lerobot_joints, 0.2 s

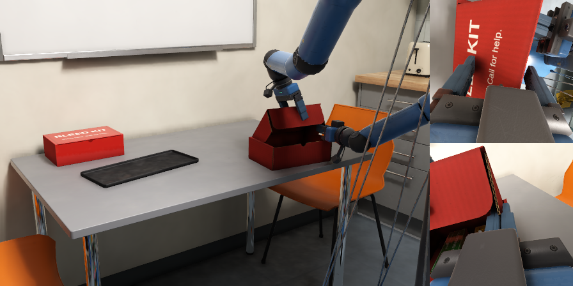R joints -25 -17 74 -117 -53 135, 454 -214 848, 94 -34 -2, -34 -94 -7, 6. L joints -30 36 54 22 -95 -72, 507 -130 898, -26 -29 -92, -95 26 19, 86. Torso joints 746. Base. Camera -536 1207 1265, 72 -64 -27, -67 -74 0
{"right_j1.pos": -25.3, "right_j2.pos": -16.5, "right_j3.pos": 74.4, "right_j4.pos": -117.1, "right_j5.pos": -52.7, "right_j6.pos": 134.9, "right_grip.pos": 7, "left_j1.pos": -30.1, "left_j2.pos": 36.0, "left_j3.pos": 54.4, "left_j4.pos": 22.4, "left_j5.pos": -95.1, "left_j6.pos": -72.1, "left_grip.pos": 92, "t1.pos": 746.5, "forward.pos": 0.0, "left.pos": 0.0, "turn_left.pos": 0.0}

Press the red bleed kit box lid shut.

{"right_j1.pos": -25.3, "right_j2.pos": -16.5, "right_j3.pos": 74.3, "right_j4.pos": -117.1, "right_j5.pos": -52.7, "right_j6.pos": 135.0, "right_grip.pos": 23, "left_j1.pos": -30.2, "left_j2.pos": 35.7, "left_j3.pos": 54.9, "left_j4.pos": 22.2, "left_j5.pos": -94.7, "left_j6.pos": -72.0, "left_grip.pos": 91, "t1.pos": 746.4, "forward.pos": 0.0, "left.pos": 0.0, "turn_left.pos": 0.0}
